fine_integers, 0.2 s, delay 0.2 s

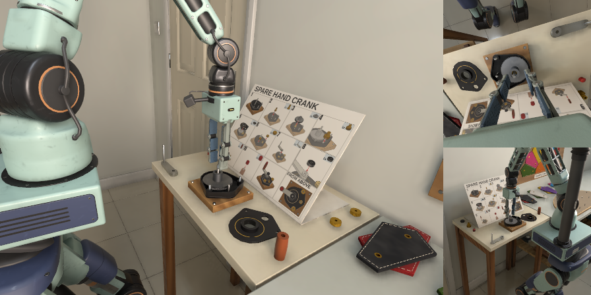R 407 61 100, 1 0 -100, -8 100 0, 41. Base. Camera 88 -520 416, 45 80 -39, 88 -47 5
40706,6147,10034,-1270,31327,-9,4051,0,0,0

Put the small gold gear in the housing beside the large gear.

41228,13767,12101,-6550,31054,-251,3752,-20,3,0
